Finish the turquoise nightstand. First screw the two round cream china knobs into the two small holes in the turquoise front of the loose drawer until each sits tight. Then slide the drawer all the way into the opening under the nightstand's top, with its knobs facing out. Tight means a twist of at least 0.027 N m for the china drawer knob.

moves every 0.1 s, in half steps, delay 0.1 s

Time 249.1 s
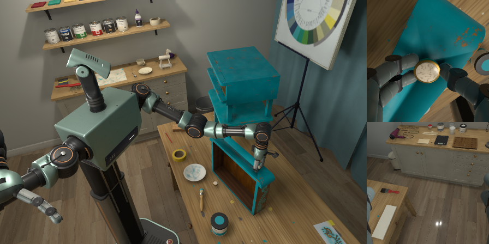C538 R409615308550550429417504444126t500425646i512574647m488574647e331648339 L575748458500600500439500421023t500521645i512481646m488480646e501698487

L499498506500612500500
L499498506500614500500
L497498504498614500500
L497496504498616500500
L499496504500614498500
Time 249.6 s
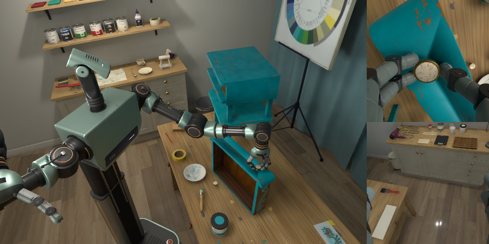C538 R409615308550550429417504444126t500425646i512574647m488574647e331648339 L575748458500600500401500511023t500521645i512481646m488480646e501697487

L499498504500614498500
L498498502500614500500
L498498502500614500500
L500496502500616500500
L498498502500486500500t500490497i500508498m500505499
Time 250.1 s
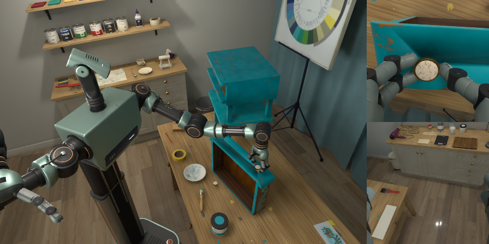C538 R409615308550550429417504444126t500425646i512574647m488574647e331648339 L575748458500600500458500591023t500521645i512480646m488481646e501697487

Li500511497m500503500
hold
hold
hold
L498500502500514500500
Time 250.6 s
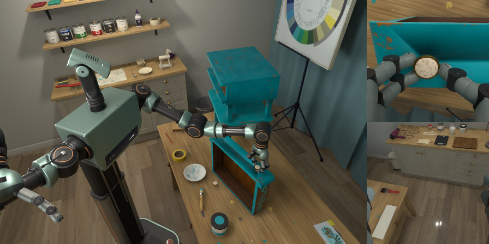C538 R409615308550550429417504444126t500425646i512574647m488574647e331648339 L575748459500600500452500588022t500520645i512479646m488483646e501697487

L498500502500526500500
L498500502500520500500t500492498i500510497m500501499
Lt500493498m500500499
hold
hold
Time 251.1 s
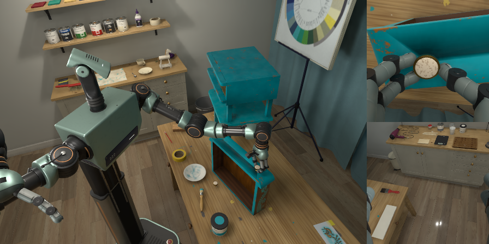C538 R409615308550550429417504444126t500425646i512574647m488574647e331648339 L575748458500600500464500593022t500520645i512479646m488483645e501697487

Lt500496499i500505499
Lt500500501i500501500
Lt500502500i500499500m500499500
Lt500503500i500497500m500497501
Lt500504499i500496499m500496500
Lt500508500i500492500m500490501
Lt500508500i500494500m500488500
Lm500491500
